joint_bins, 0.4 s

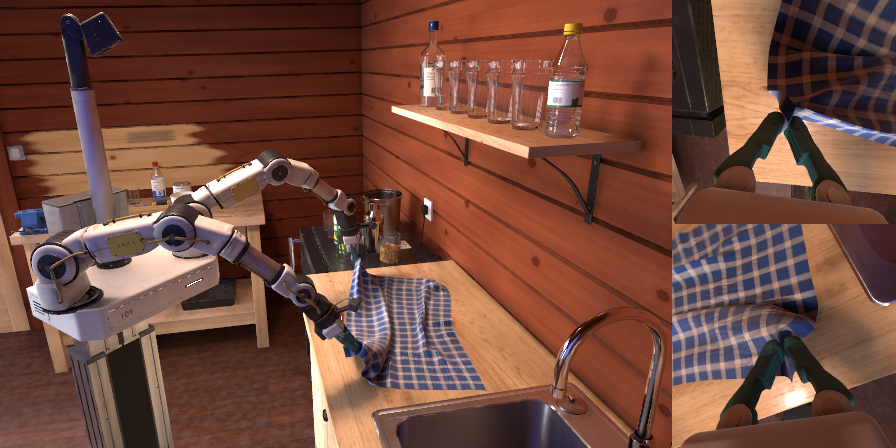R joints -36 70 4 60 -12 12 13, 571 220 1006, 48 38 -79, 56 -83 -5, 2. L joints 58 60 -14 71 18 40 -44, 277 684 1017, 7 17 -98, 55 -83 -10, 2. Torso joints 822. Camera 1156 -663 1678, -55 77 -32, 82 57 -3

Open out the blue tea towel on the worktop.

129 139 134 129 132 187 123 0 146 134 136 163 129 105 106 0 128
